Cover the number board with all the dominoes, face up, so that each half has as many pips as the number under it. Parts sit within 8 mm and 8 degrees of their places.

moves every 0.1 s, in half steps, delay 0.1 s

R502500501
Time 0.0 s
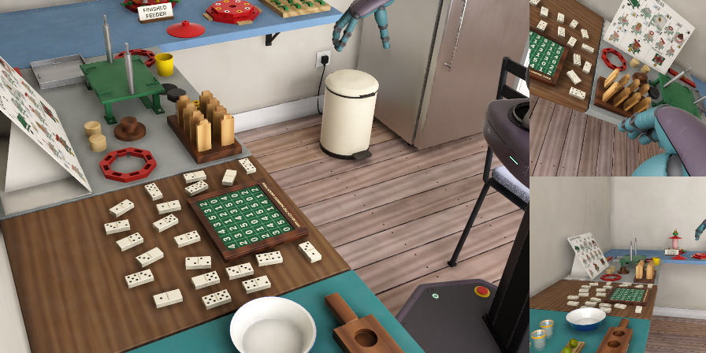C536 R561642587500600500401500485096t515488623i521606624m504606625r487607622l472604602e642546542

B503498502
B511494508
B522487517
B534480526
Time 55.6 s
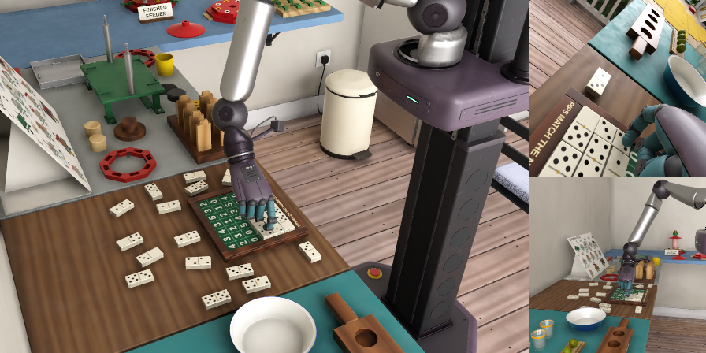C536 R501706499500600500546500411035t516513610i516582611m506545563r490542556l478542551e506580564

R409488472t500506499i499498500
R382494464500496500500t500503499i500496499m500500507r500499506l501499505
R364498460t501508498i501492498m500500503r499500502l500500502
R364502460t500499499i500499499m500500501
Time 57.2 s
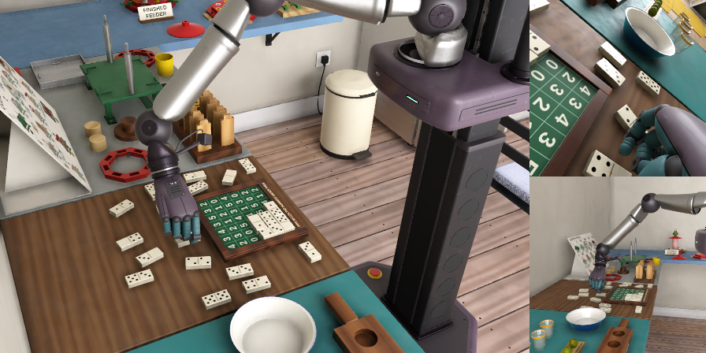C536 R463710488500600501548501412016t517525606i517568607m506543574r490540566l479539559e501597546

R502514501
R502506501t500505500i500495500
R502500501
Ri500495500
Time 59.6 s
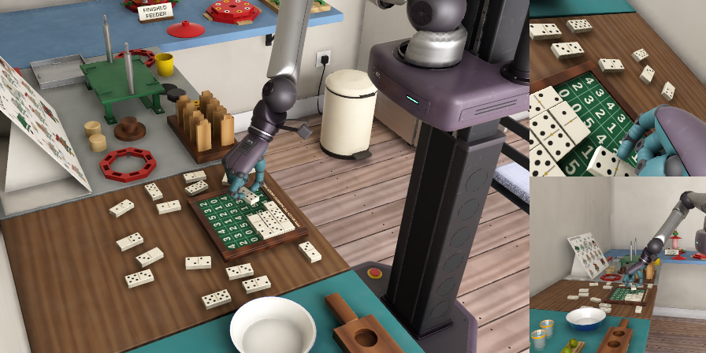C536 R496703517501600499425500433011t518529607i518564608m506545563r490542556l478542551e525593603

R534516531502544501500e549576538
hold
hold
hold
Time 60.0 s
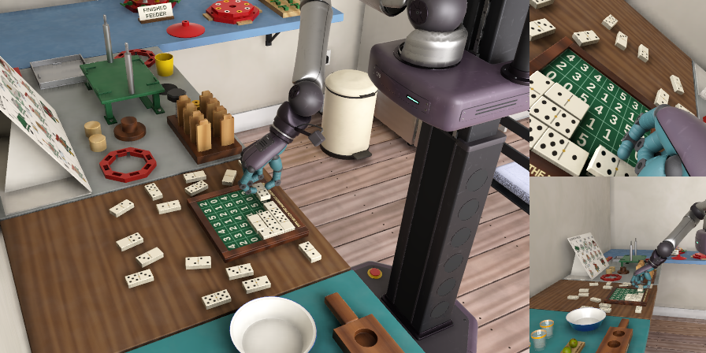C536 R502705522500600499411499455011t518529607i518564608m506545563r490542556l478542551e536608613

hold
R503500500
hold
R504504501503498500500
R505508504503496500500
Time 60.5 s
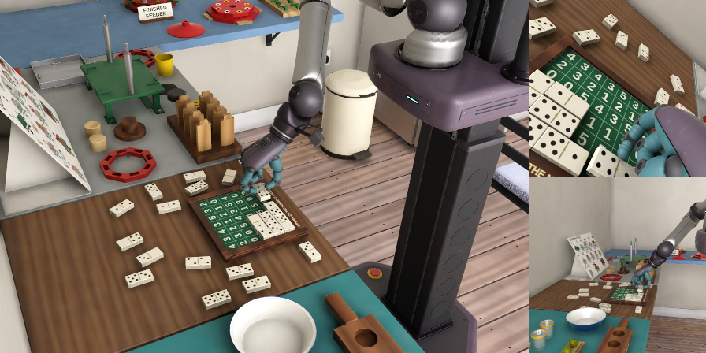C536 R502705522500600499411500455011t518529607i518564608m506545563r490542556l478542551e536608613

R505512504
R503512503
R505514497
R505516494
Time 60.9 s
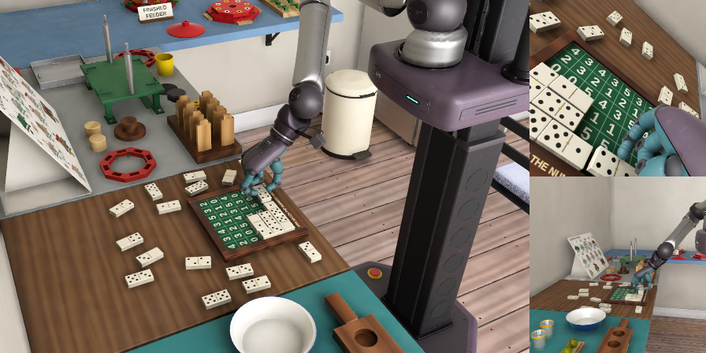C536 R502707523500600500412500453011t518529607i518564608m506545563r490542556l478542551e535608613

R507514495
R506508499t499504498i501494498
Rt500501499i501498499
Rt500499500i500501500
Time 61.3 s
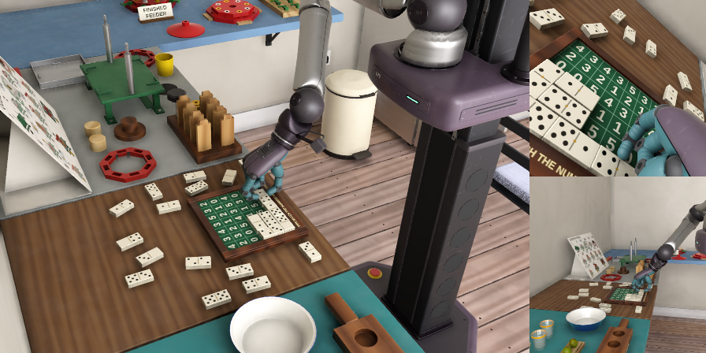C536 R503709523500600500412500453011t518529607i518564608m506545563r490542556l478542551e535611612

Rt500496501i500503500
R503498500i499503500
Rt500498500i499503500m500500501r500500501
Rt500501499m500499505r500498503l500500503
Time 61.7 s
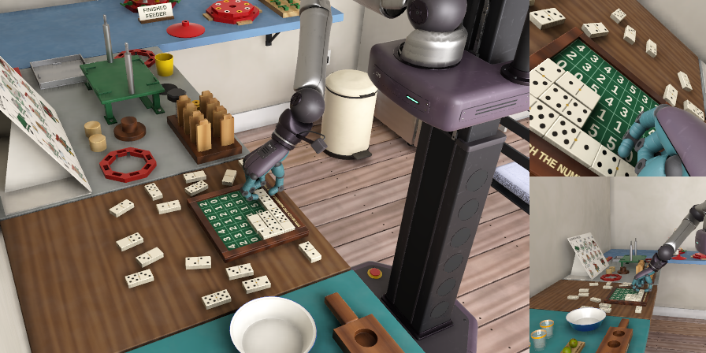C536 R503709523500600500412500453015t518525608i518566608m506545563r490542556l478542551e535611613

Rm500500506r500498506l501498505
Rm500500506r500499504l501497506
Rm500500505r500500503l500499503
Rm500499505r500500502l500500502
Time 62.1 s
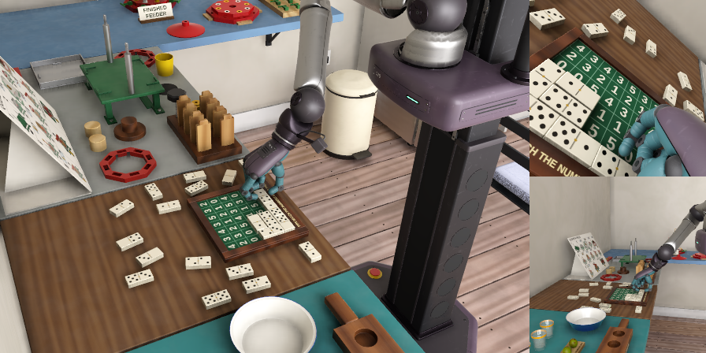C536 R503709523500600500412500453015t518526607i517568608m506545570r490540562l479540556e535611613

Rr500500502l500500502
Rt499498500i500501500m500499502r500500502l501499503
R503486500r500500502
R499474502499502502500r500500502e505484504
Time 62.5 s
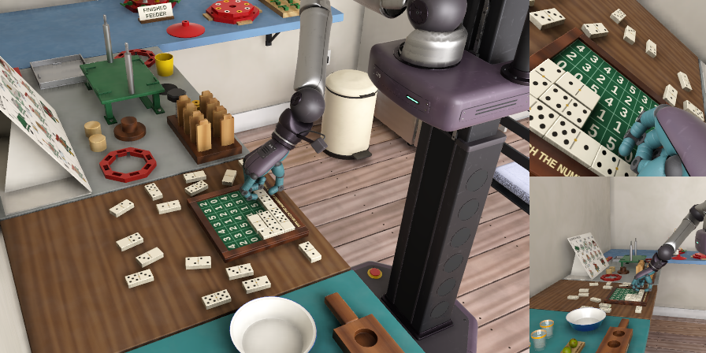C536 R503709523500600500412500453016t517526606i517569608m506544574r490540564l479539559e535611613

R487468515499512502500i500500499e514482511
R472472531500526500500e518488515
R451482553500546500500e523502516
R435492569500560500500e521514512
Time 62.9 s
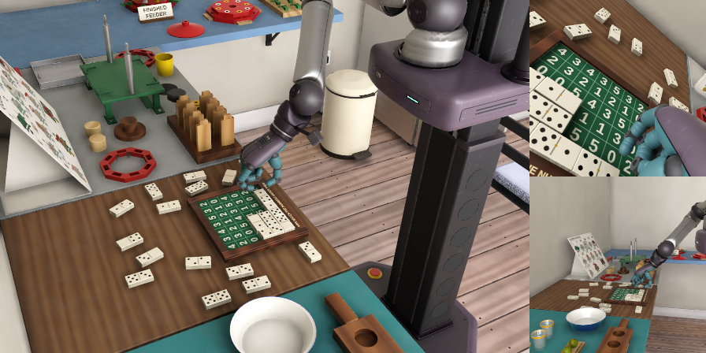C536 R501704526500600500408500461017t517525607i517569607m506543574r490540566l479539560e537608614

R425498578500568500500e519522511
R425500581500570500500e513524506
R434512570500562500500e507532501
R448522556502550501500e503536497
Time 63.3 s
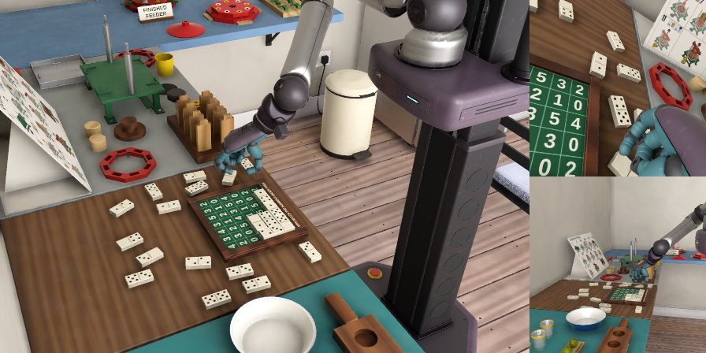C536 R488704539500600500400500500017t517525607i517569607m506543574r490540566l479539560e540611616

R470522533502530501500
R487512515
hold
hold
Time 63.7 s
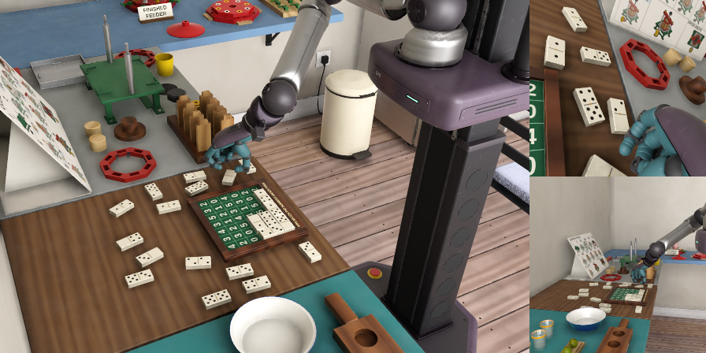C536 R482707545500600500402500517017t517525607i517569607m506543574r490540566l479539560e541615615

hold
hold
hold
R503498497
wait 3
R501480498
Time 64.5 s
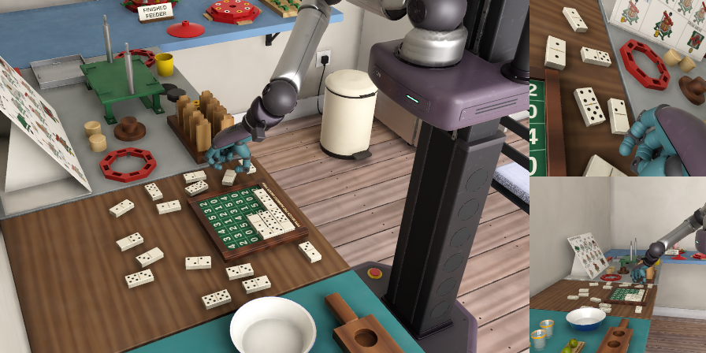C536 R483707544500600500401500517017t517525607i517569607m506543574r490540566l479539560e540616615

R503460500
R514444502505506497500e493460502
R532438506514512493500e485458496
R552426509526518488500e468452482
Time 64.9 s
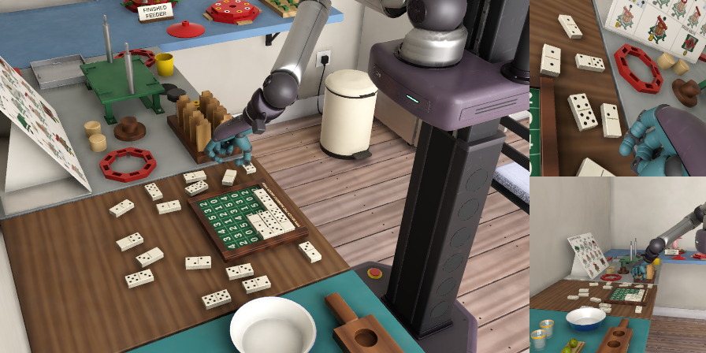C536 R484701545501600501402500519017t517525607i517569607m506543574r490540566l479539560e540612616

R564414511531522484500e461446475
R564416511532522483500e458450473
R555430509526518485500
R535456505517512488500
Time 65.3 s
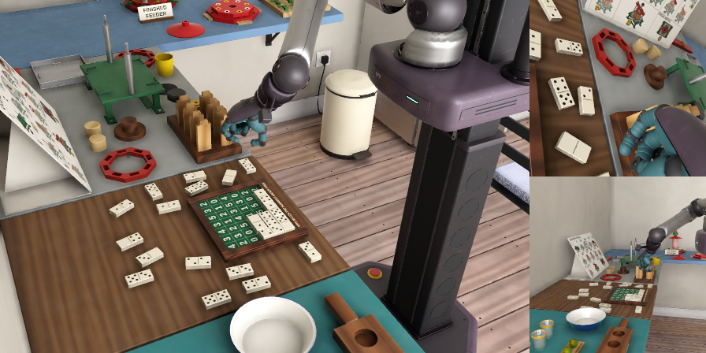C536 R494687547510598517405504531017t517524607i517569607m506543574r490540566l479539560e535603613

R519480503509506495500
hold
R503498500
hold
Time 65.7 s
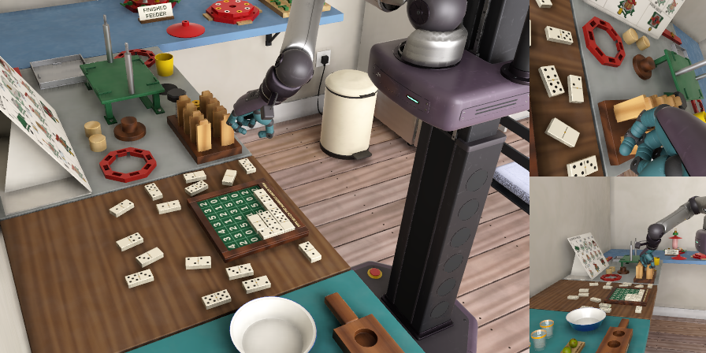C536 R497683548514597522406505535017t517524607i517569607m506543574r490540566l479539560e532600610

R498502499
R487524497493494502500
R471550494485488508500
R451584493476482514500
R440604491469478516500e541570526
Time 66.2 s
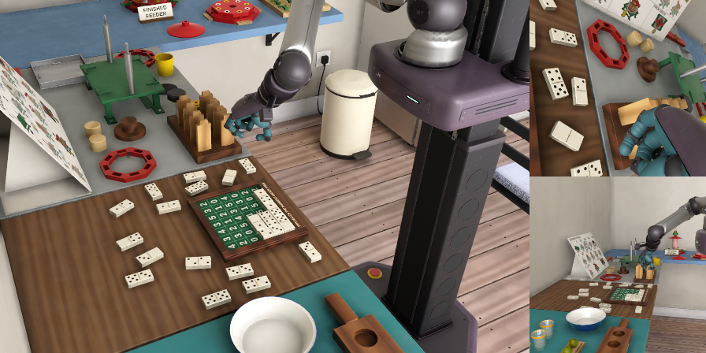C536 R495687547512597520405505532017t517524607i517569607m506543574r490540566l479539560e533601611

R440604491469478516500e545576527
R451588493473482514500e539568519
R471554494484488510500e524540512
R487526497491494505500
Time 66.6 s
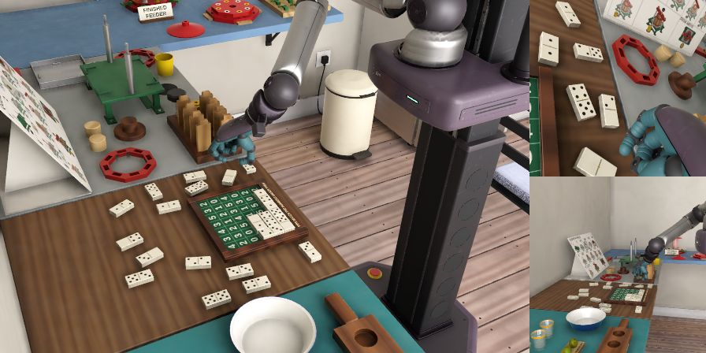C536 R485702545504600506402502521017t517524607i517569607m506543574r490540566l479539560e539612615

hold
hold
hold
R501480498
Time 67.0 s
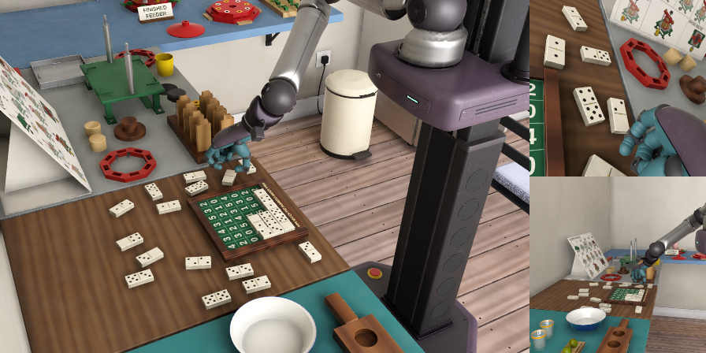C536 R482707545501600500401501517017t517524607i517569607m506543574r490540566l479539560e540615615

R504460498502500501500
R516444503508506499500e495462503
R533438504515512494500e482458493
R552426507525518489500e472456484
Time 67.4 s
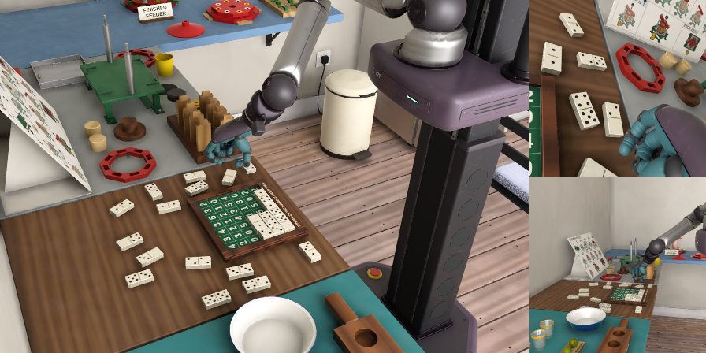C536 R483702545500600501402500518017t517524607i517569607m506543574r490540566l479539560e540611616

R563414508531522484500e458444473
R565416510531522484500e459450471
R555430509527520486500
R535456505516512490500
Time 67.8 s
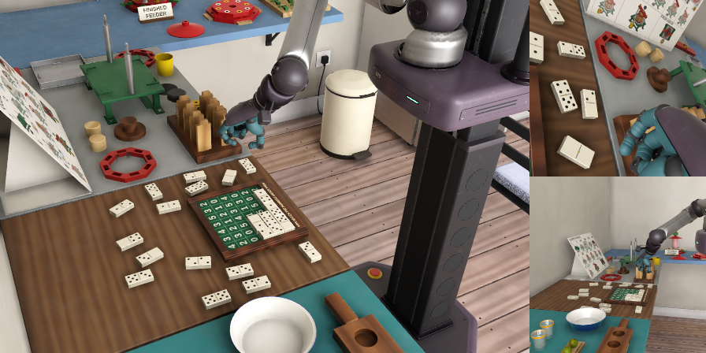C536 R492689547508598516405503530017t517524607i517569607m506543574r490540566l479539560e535603613

hold
R507494501503502497500
R503498500
hold
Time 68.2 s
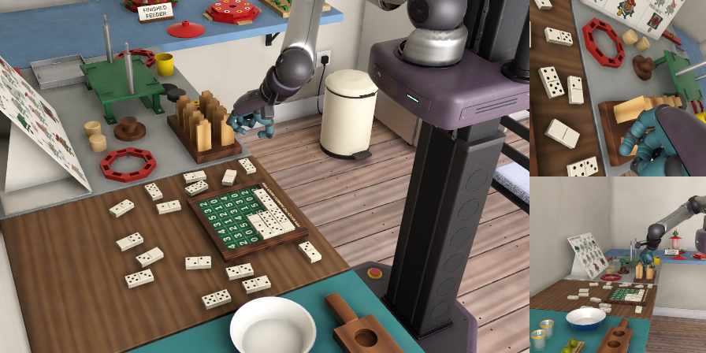C536 R497683548513597522406505535017t517524607i517569607m506543574r490540566l479539560e532599610

R498502499
R488522498495494503500
R473550495486488507500
R454584493477482512500
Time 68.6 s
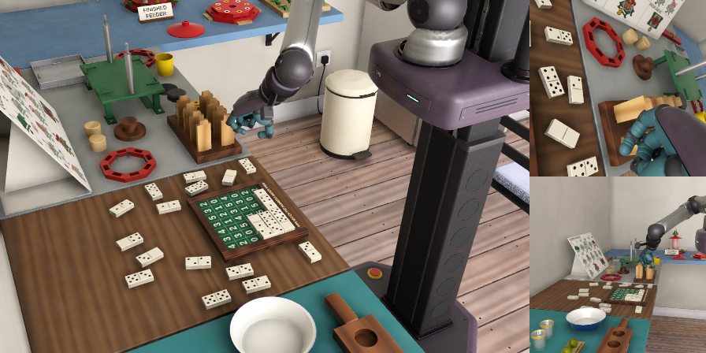C536 R496684548513597522406505535017t517524607i517569607m506543574r490540566l479539560e532600610

R440606491469478516500e539572525
R441606490469478516500e544580526
R451588493473480514500e540570520
R471552494e524540512
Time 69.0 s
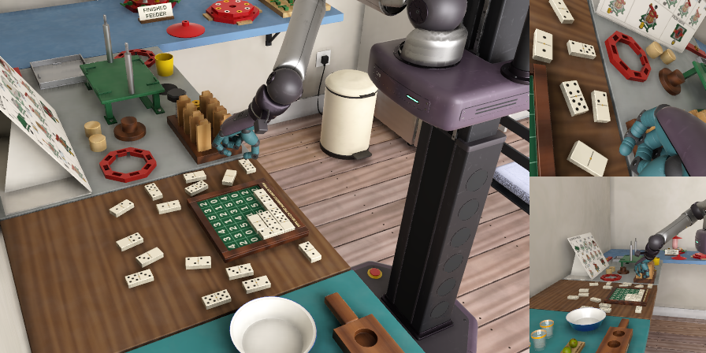C536 R487700546505600508403503523017t517524607i517569607m506543574r490540566l479539560e537609614

hold
hold
R500500500499500502500
hold
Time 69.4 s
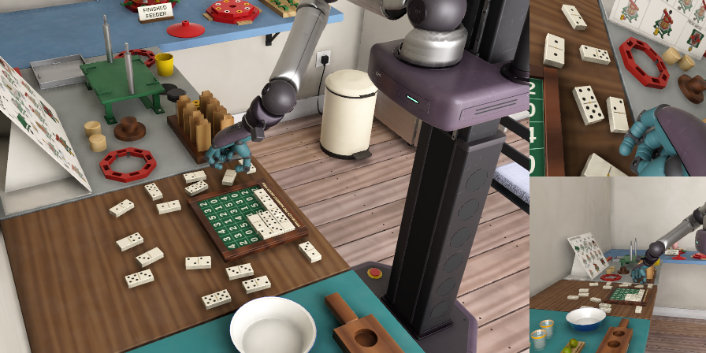C536 R483707545501600501402501518017t517524607i517569607m506543574r490540566l479539560e539614615

hold
R503480500499500502500
R506460499
R518440497504504498500e496460502
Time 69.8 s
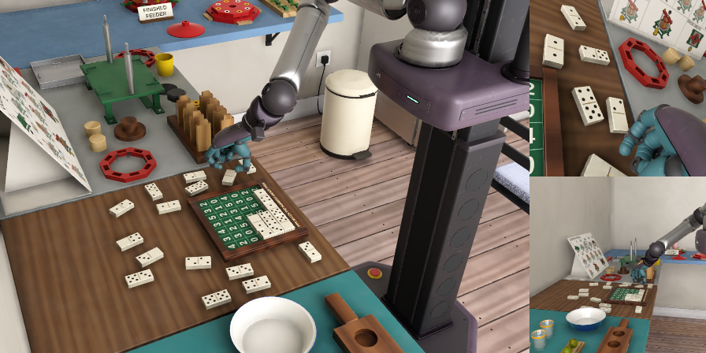C536 R483707545500600501402500518017t517524607i517569607m506543574r490540566l479539560e540614615

R534430494514510493500e481458492
R554410488525516489500e459446477
R568394487533518486500e444438461
R570396488533518486500
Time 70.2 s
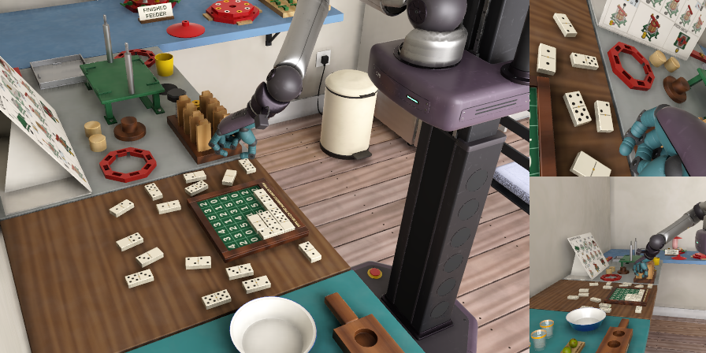C536 R487695544503600506403502522017t517524607i517569607m506543574r490540566l479539560e538607615

R559412492527516486500
R538446495516510490500
hold
hold
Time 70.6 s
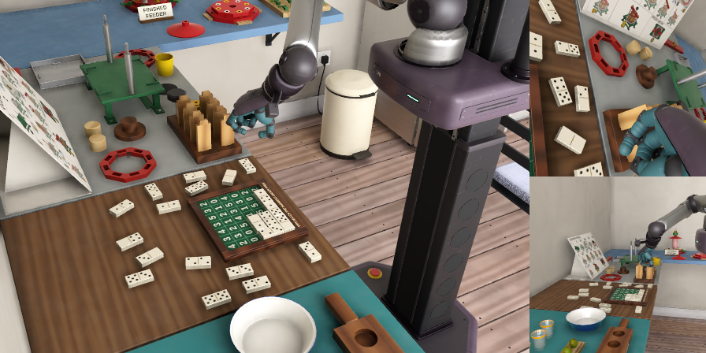C536 R497681543511597520405504531017t517524607i517569607m506543574r490540566l479539560e530597608

hold
hold
hold
R492518501499496502500e503516503
R479540503493492505500e513524513
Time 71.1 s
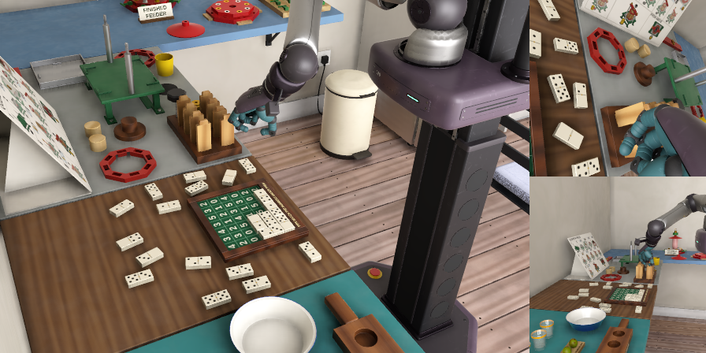C536 R498679543513597522406505532017t517524607i517569607m506543574r490540566l479539560e529597608

R464570506485490508500e522540521
R454586509480488512500
R448600509474486512500e541560532
R447600511474484512500e544564529
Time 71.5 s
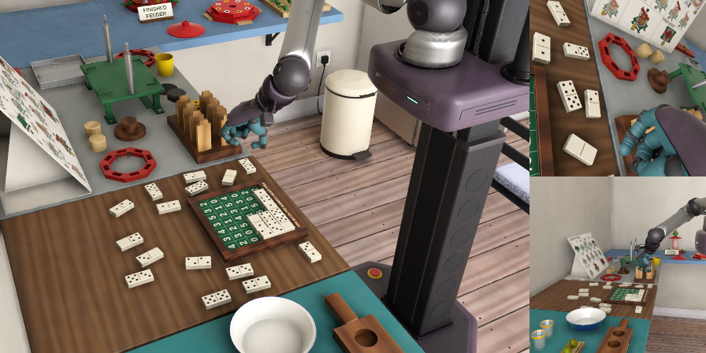C536 R493689544508598516404504527017t517524607i517569607m506543574r490540566l479539560e532602610

R454590509475486511500e539560522
R464570506482488509500e528548513
R479542503489494507500e518528510
hold
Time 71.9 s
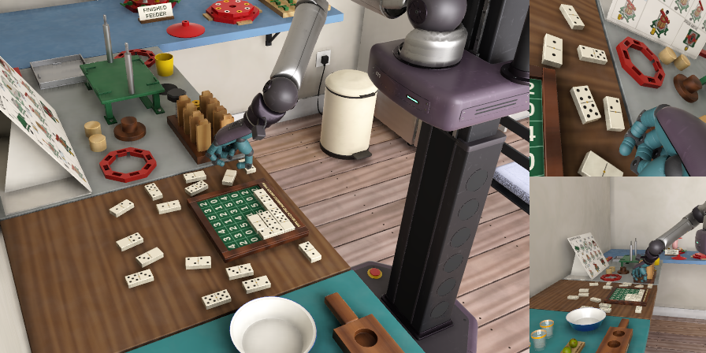C536 R483706545501600502402501518017t517524607i517569607m506543574r490540566l479539560e538612614

R499504502
R501500498499500502500
hold
hold
R501480498
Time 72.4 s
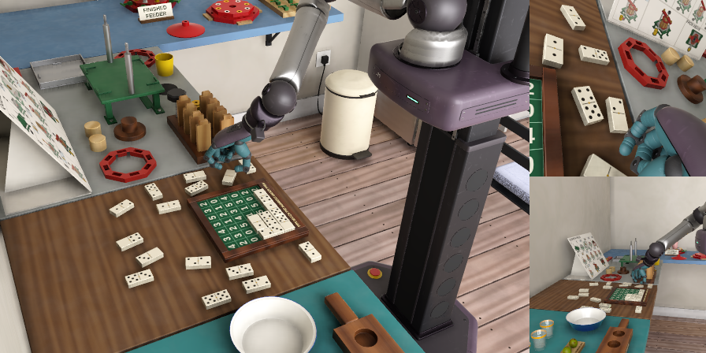C536 R482707545500600501402500518017t517524607i517569607m506543574r490540566l479539560e539614615

R503460500498500499500
R516442503505498497500e502450510
R532434508514494493500e497438503
R554416511525492489500
